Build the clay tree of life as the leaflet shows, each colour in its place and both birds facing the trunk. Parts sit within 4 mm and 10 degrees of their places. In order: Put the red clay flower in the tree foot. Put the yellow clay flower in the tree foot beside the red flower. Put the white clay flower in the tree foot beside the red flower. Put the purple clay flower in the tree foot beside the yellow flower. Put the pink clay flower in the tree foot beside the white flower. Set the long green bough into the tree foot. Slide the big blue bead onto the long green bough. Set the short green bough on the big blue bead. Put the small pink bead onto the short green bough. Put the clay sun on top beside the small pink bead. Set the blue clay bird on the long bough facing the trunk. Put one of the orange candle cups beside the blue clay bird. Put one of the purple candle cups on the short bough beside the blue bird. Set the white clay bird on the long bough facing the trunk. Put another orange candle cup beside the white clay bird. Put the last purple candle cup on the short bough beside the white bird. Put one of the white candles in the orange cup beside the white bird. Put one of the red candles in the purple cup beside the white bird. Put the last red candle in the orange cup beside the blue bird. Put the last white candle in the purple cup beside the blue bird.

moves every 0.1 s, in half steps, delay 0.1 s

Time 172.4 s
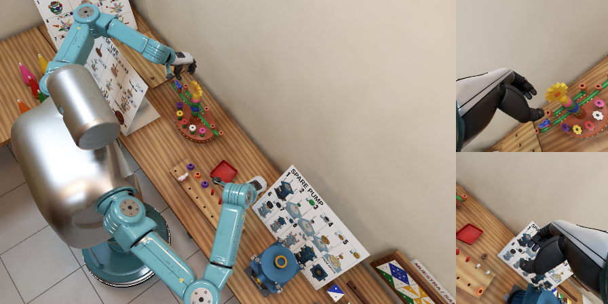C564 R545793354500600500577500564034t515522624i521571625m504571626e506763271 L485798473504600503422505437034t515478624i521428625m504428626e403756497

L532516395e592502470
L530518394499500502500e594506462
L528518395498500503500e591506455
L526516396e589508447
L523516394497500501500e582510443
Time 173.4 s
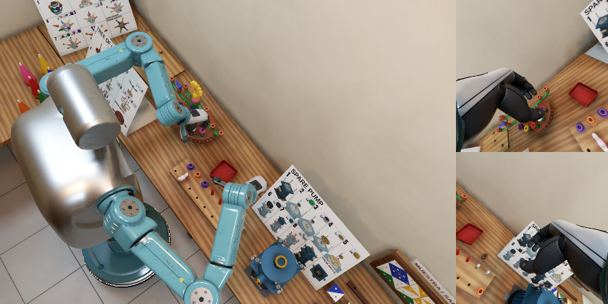C564 R545793354500600500577500564034t515522624i521571625m504571626e505762271 L499807416501600501423501437035t515478624i521428625m504428626e449757467

L510556426497502501500e535532439
L507576455e519542462
L504586479
L500588493
L498590499
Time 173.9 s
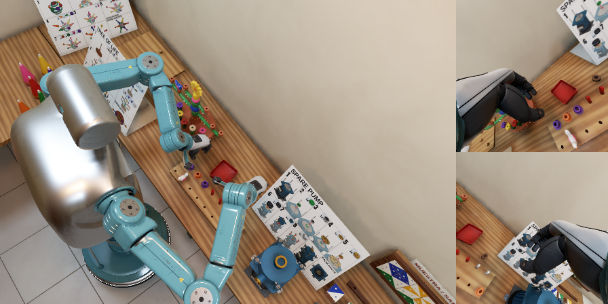C564 R545793354500600500577500564034t515522624i521571625m504571626e505763271 L501830405500600500422500437035t515478624i521428625m504428626e454768456

L499592502
L500592500
L500592500e485564486
L500590500e476576485
L500588500e472576485
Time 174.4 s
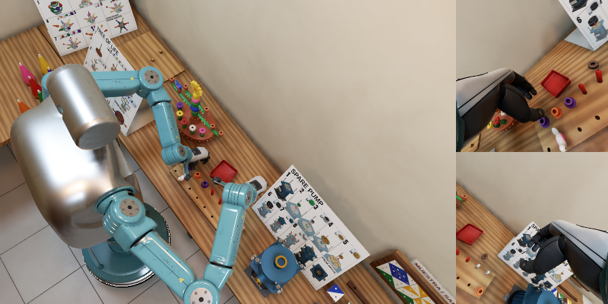C564 R545793354500600500577500564034t515522624i521571625m504571626e505762271 L501854405500600500422500437035t515478624i521428625m504428626e450785453

L500572500e475564487
L498550499e479548489
L499526502e487526494
Le494508499
hold
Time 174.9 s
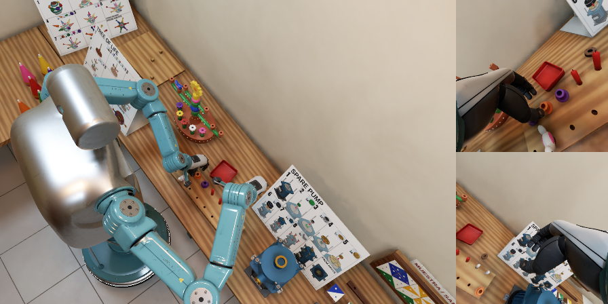C564 R545793354500600500577500564034t515522624i521571625m504571626e505762271 L501863405500600500422500437035t515478624i521428625m504428626e446795450

L500500500
hold
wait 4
L500512500
L500524500
L500534500e489524488
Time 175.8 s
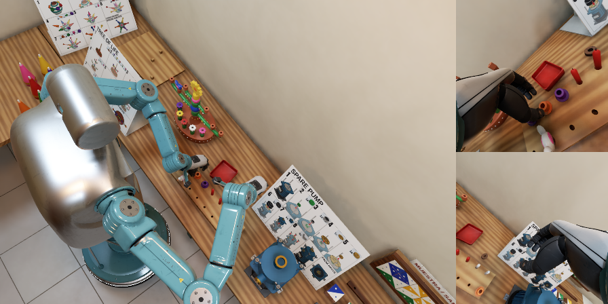C564 R545793354500600500577500564034t515522624i521571625m504571626e505762271 L501867405500600500422500437035t515478624i521428625m504428626e445796450

L502538501500498500500e482534487
L500534500e482532487
L500526500500500500500e485524491
L500514500
hold
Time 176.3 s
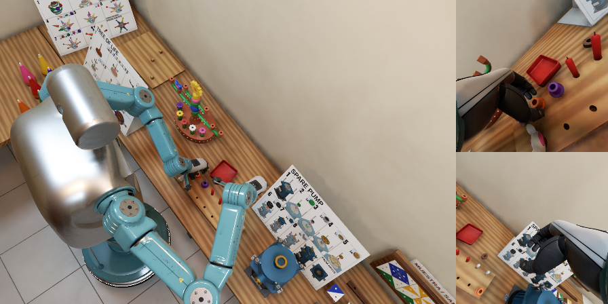C564 R545793354500600500577500564034t515522624i521571625m504571626e505762271 L501874405500600500422500437035t515478624i521428625m504428626e441803447

L500500500
Lt500496500i500503500m500504500
Lt500494500i500505500m500506500
Lt500494500i500505500m500506500
Lt500495500i500505500m500506500
Lt500496500i500505500m500506500
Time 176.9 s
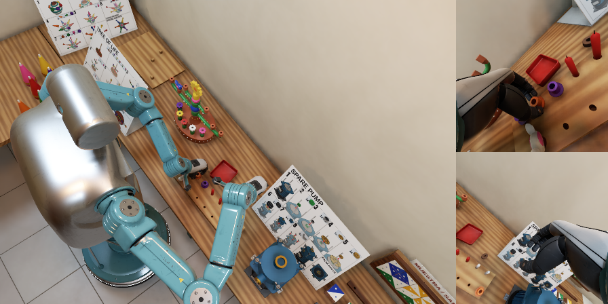C564 R545793354500600500577500564034t515522624i521571625m504571626e505762271 L501874405500600500422500437022t515472624i521434625m504435626e441803447

Lt500496500i500505500m500506500
Lt500496500i500505500m500506499
Lt500499500i500501500m500502499
Lt500495499i500502499m500502499
Lt500494498i500502499
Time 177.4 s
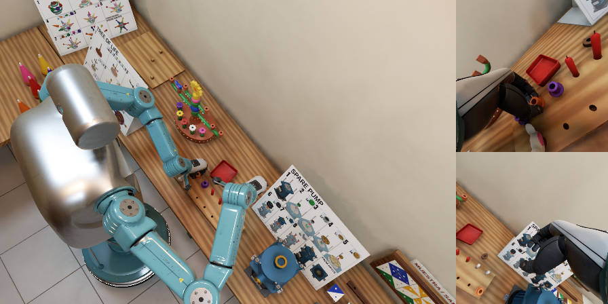C564 R545793354500600500577500564034t515522624i521571625m504571626e505762271 L501874405500600500422500437017t515471625i521438626m504439626e441803447

Lt500492498i500504499m500503499
Lt500493498
Lm500504499
hold
hold
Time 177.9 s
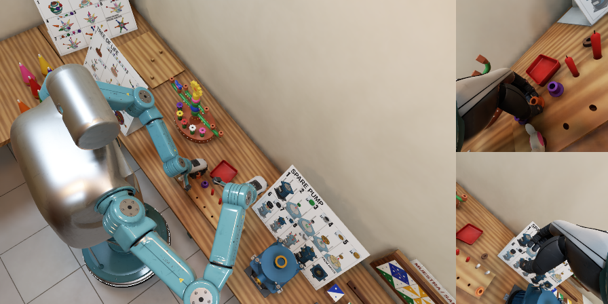C564 R545793354500600500577500564034t515522624i521571625m504571626e505762271 L501874405500600500422500437016t515470625i521438626m504439626e441803447

L500478500
L500450500
L500422500
L500404500e519462523
L500394500e521454523
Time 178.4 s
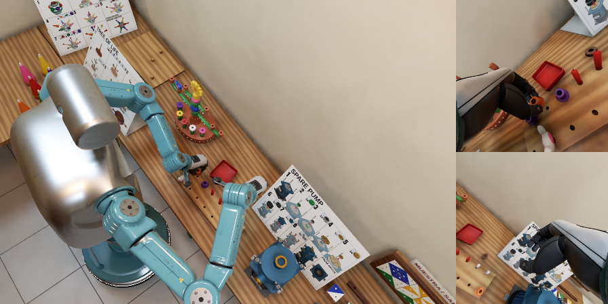C564 R545793354500600500577500564034t515522624i521571625m504571626e505762271 L501855405500600500422500437016t515470625i521438625m504440626e444798451

L500390500e522454518
L500390500e520454513
L500390500e521454508
L502390501e525438509
L501392503e529412513
